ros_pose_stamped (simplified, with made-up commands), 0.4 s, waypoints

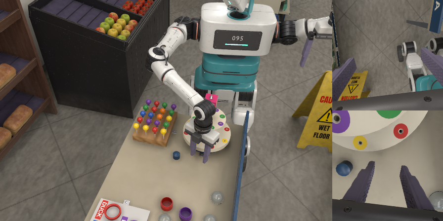R 568 -142 26, 0 0 -100, 57 82 0, 50. L 340 300 353, 0 0 -100, 0 -100 0, 128. Base. Camera 1371 -206 1027, -73 -7 -68, -9 100 0
right_pose: {position: {x: 0.5684, y: -0.1416, z: 0.0262}, orientation: {x: 0.299, y: 0.954, z: 0.000, w: 0.002}}
right_gripper: {position: 0.0502}
left_pose: {position: {x: 0.3403, y: 0.2998, z: 0.3532}, orientation: {x: 1.000, y: 0.000, z: 0.000, w: 0.000}}
left_gripper: {position: 0.1280}
base: {forward: 0.0000, left: 0.0000, turn_left: 0.000}

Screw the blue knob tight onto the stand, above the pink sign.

right_pose: {position: {x: 0.5684, y: -0.1423, z: 0.0266}, orientation: {x: 0.300, y: 0.954, z: 0.000, w: 0.002}}
left_pose: {position: {x: 0.3407, y: 0.2994, z: 0.3531}, orientation: {x: 1.000, y: 0.000, z: 0.000, w: 0.000}}
base: {forward: 0.0000, left: 0.0000, turn_left: -0.077}
